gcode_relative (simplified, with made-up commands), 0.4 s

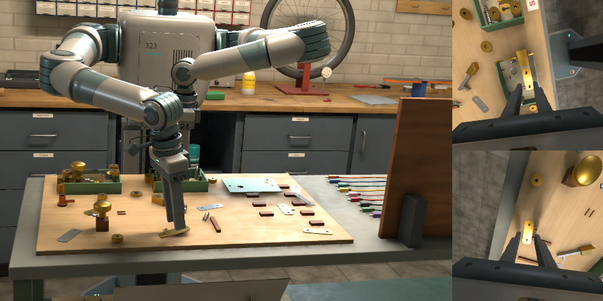R 754 -64 928, -3 17 -99, -98 -20 -1, 38. L 411 3 951, 0 0 -100, -100 7 0, 30. Base. Camera 2021 -291 1481, -93 24 -28, 23 97 7

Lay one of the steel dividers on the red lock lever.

T1 G91 G1 X0.1 Y0.7 Z-0.1
T2 G91 G1 X26.9 Y93.7 Z10.5 A-0.2 B-0.2 C-29.6 S37.9
